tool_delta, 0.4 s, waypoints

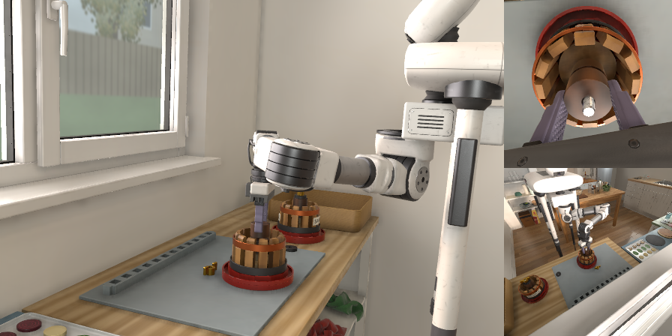R 40 337 1289, -1 100 -1, -21 -1 -98, 47. Base. Camera 494, 1 14 99, 100 -5 0

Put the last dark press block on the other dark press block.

R500500504500500500490
